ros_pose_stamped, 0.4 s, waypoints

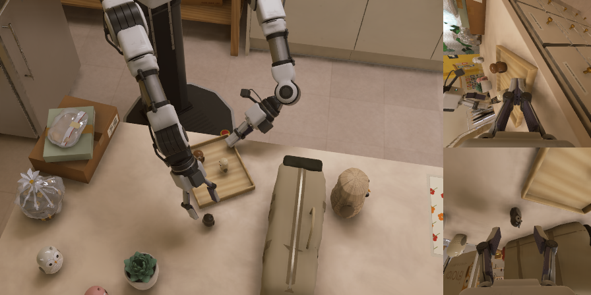R 820 -378 78, 50 7 -86, -14 99 0, 64. L 665 -179 33, -10 -84 -53, 4 53 -85, 0. Camera 1379 -713 1296, -46 32 -82, 57 82 0
right_pose: {position: {x: 0.8200, y: -0.3775, z: 0.0778}, orientation: {x: -0.067, y: 0.963, z: 0.018, w: 0.262}}
right_gripper: {position: 0.0637}
left_pose: {position: {x: 0.6650, y: -0.1788, z: 0.0326}, orientation: {x: -0.040, y: -0.873, z: 0.485, w: 0.035}}
left_gripper: {position: 0.0000}

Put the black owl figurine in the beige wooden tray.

right_pose: {position: {x: 0.8255, y: -0.3778, z: 0.0644}, orientation: {x: -0.067, y: 0.963, z: 0.019, w: 0.261}}
right_gripper: {position: 0.0607}
left_pose: {position: {x: 0.6647, y: -0.1780, z: 0.0290}, orientation: {x: -0.039, y: -0.874, z: 0.482, w: 0.037}}
